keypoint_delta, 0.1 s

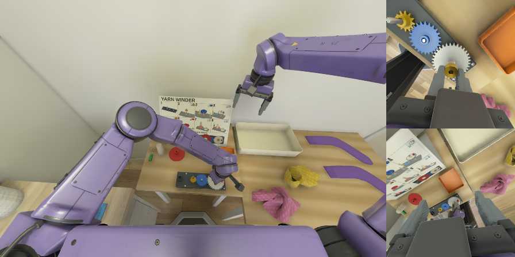R 224 364 395, 0 100 0, 91 0 -42, 94. L 123 660 194, 0 100 1, 86 -1 51, 25. Base. Head 0 52. Camera 727, 0 79 62, 100 0 0

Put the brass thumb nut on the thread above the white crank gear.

R501500501 L495502500481500472519500524
